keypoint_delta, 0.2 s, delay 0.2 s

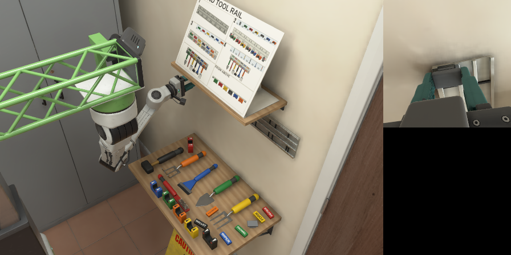R 9 977 1412, 78 -5 62, -4 -100 -3, 45. Base. Camera 1375, 0 68 74, 100 0 0

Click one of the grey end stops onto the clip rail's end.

R499493506503504490509523494 B500500500
